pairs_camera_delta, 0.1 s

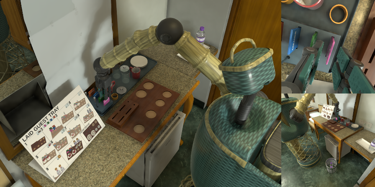R -211 4 1772, 0 68 74, 81 43 -40, 28. Base. Camera 2178, 0 -68 -74

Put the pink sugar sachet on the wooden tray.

position x=+3 y=+14 z=+12 | base forward=+0 left=+0 turn_left=+0.0
